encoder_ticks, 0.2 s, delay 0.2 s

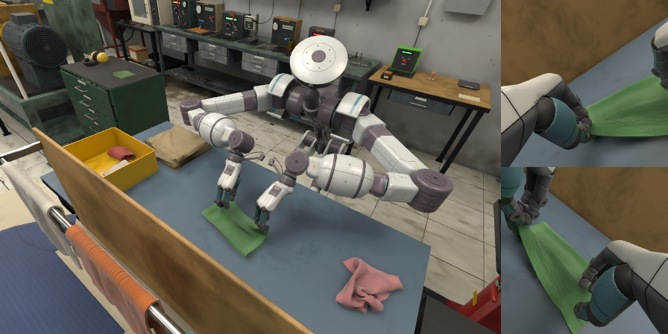R joints 116 42 -79 121 47 -83 70, 725 -43 48, 7 1 -100, 99 15 7, 28, tips 21 34 153, 30 82 155, 6 83 155. L joints 124 53 -86 124 44 -78 75, 751 146 76, 17 0 -98, -98 0 -17, 0, tips 22 -55 150, 29 -67 154, 5 -67 154. Torso joints 266. Base. Camera 1312 462 825, -65 -45 -61, -60 80 5
3369,2526,1149,3430,2582,1109,2841,28,21,34,153,30,82,155,6,83,155,3457,2650,1067,3456,2551,1166,2904,0,22,-55,150,29,-67,154,5,-67,154,266,0,0,2048

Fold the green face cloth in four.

3349,2527,1142,3429,2559,1119,2845,43,21,27,153,30,89,155,6,90,155,3457,2650,1067,3456,2551,1166,2904,0,24,-75,141,29,-50,146,6,-59,150,266,0,0,2048
